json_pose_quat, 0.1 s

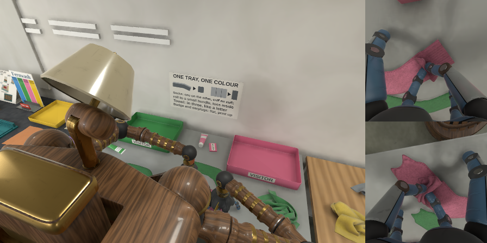R 414 -327 820, 0 0 -100, 81 59 0, 2, tips 0 -12 175, 116 0 177, 0 10 173, -116 0 177. L 517 -118 826, 0 0 -100, -12 99 0, 0, tips 0 9 180, 115 0 177, 0 -10 179, -116 0 177. Base. Camera -244 -368 1908, 75 28 -60, 35 -94 -1
{"right": {"position": [0.414, -0.327, 0.820], "rotation": [0.002, 0.453, 0.891, 0.001], "gripper": 0.002, "thumb": [0.000, -0.012, 0.175], "index": [0.116, 0.000, 0.177], "middle": [0.000, 0.010, 0.173], "ring": [-0.116, 0.000, 0.177]}, "left": {"position": [0.517, -0.118, 0.826], "rotation": [0.000, -0.062, 0.998, 0.000], "gripper": 0.000, "thumb": [0.000, 0.009, 0.180], "index": [0.115, 0.000, 0.177], "middle": [0.000, -0.010, 0.179], "ring": [-0.116, 0.000, 0.177]}, "base": [0.000, 0.000, 0.000]}

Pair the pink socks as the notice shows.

{"right": {"position": [0.414, -0.328, 0.820], "gripper": 0.000, "thumb": [0.000, -0.007, 0.172], "index": [0.115, 0.000, 0.177], "middle": [0.000, 0.004, 0.170]}, "left": {"position": [0.516, -0.118, 0.825], "thumb": [0.000, -0.022, 0.158], "index": [0.116, 0.000, 0.177], "middle": [0.000, 0.029, 0.146]}}
